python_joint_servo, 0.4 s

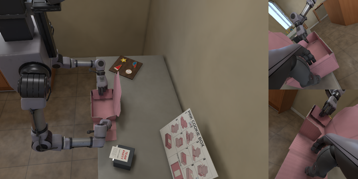R joints -14 12 88 -129 64 89, 319 -153 18, 8 -1 -100, 28 96 1, 51, tips 15 14 125, 24 82 126, 5 80 125, -11 40 66, -27 38 60. L joints -3 16 82 -121 85 79, 337 164 59, -1 -11 -99, 4 99 -11, 38, tips 15 -20 124, 23 -73 125, 5 -73 125, -11 -41 74, -27 -38 59. Torso joints 578. Base. Camera 267 -819 1252, 22 61 -76, 97 -24 8
right.servo_j([-0.244, 0.208, 1.537, -2.244, 1.122, 1.562])
right.gripper.move(0.051)
right.move_thumb(0.015, 0.014, 0.125)
right.move_index(0.024, 0.082, 0.126)
right.move_middle(0.005, 0.080, 0.125)
right.move_ring(-0.011, 0.040, 0.066)
right.move_little(-0.027, 0.038, 0.060)
left.servo_j([-0.060, 0.271, 1.431, -2.114, 1.485, 1.379])
left.gripper.move(0.038)
left.move_thumb(0.015, -0.020, 0.124)
left.move_index(0.023, -0.073, 0.125)
left.move_middle(0.005, -0.073, 0.125)
left.move_ring(-0.011, -0.041, 0.074)
left.move_little(-0.027, -0.038, 0.059)
torso.move(0.578)
base.move(0.000, 0.000, 0.000)

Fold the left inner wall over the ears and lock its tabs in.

right.servo_j([-0.221, 0.228, 1.528, -2.199, 1.154, 1.574])
right.gripper.move(0.052)
right.move_thumb(0.014, 0.015, 0.125)
right.move_index(0.023, 0.084, 0.126)
right.move_middle(0.005, 0.081, 0.126)
right.move_ring(-0.011, 0.040, 0.067)
left.servo_j([-0.058, 0.269, 1.426, -2.117, 1.486, 1.379])
left.move_index(0.023, -0.072, 0.125)
left.move_middle(0.005, -0.072, 0.125)
left.move_ring(-0.011, -0.040, 0.068)
left.move_little(-0.027, -0.037, 0.059)
